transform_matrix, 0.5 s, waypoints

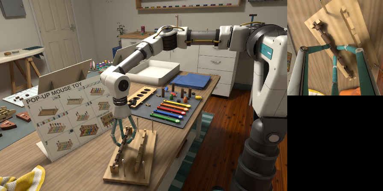R 581 45 46, 0 0 -100, -55 84 1, 33, tips 0 -27 199, 13 7 199, -25 14 199. Base. Camera 313 690 612, 23 -87 -44, -97 -23 -4
matrix: -0.838 -0.545 -0.005 0.581 -0.545 0.838 0.005 0.045 0.001 0.007 -1.000 0.046; gripper: 0.033; thumb: 0.000 -0.027 0.199; index: 0.013 0.007 0.199; middle: -0.025 0.014 0.199
base: 0.000 0.000 0.000

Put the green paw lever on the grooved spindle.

matrix: -0.838 -0.545 -0.004 0.581 -0.545 0.838 0.005 0.045 0.001 0.006 -1.000 0.058; gripper: 0.047; thumb: 0.000 -0.030 0.199; index: 0.025 0.014 0.199; middle: -0.026 0.015 0.199
